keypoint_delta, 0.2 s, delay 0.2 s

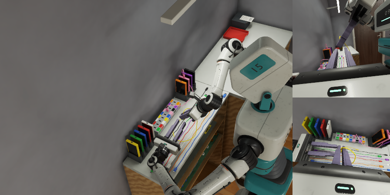R 50 1332 1110, -53 77 36, 56 0 83, 7. L 36 1358 1084, 55 -14 83, 83 0 -55, 28. Base. Camera 1544, -8 72 69, 99 11 0

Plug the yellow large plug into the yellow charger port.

R491530558502499506495499494 L480455442480565518475569508 B500500500
